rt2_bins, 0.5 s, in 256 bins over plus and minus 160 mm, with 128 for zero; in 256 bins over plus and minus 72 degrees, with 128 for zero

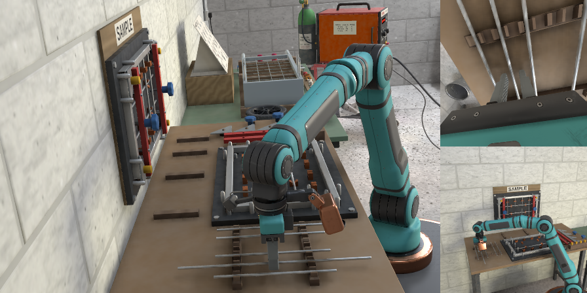R 440 721 29, 0 0 -100, 9 -100 0, 24. Camera 380 1728 663, 14 -93 -34, -99 -12 -8

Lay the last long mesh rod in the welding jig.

0 128 127 139 128 128 128 255
